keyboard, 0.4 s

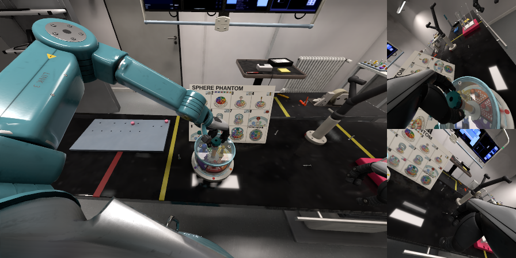R 442 361 128, -1 100 0, 39 0 92, 40, tips 15 19 125, 21 74 125, 4 75 125. L 90 403 327, -1 100 -2, -87 -2 -50, 44, tips 15 -17 125, 24 -76 125, 6 -76 125. Base. Head 23 45. Camera 562, 0 71 70, 100 0 0

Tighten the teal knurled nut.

R> x1 L> d1 r1 w1 i1 q28
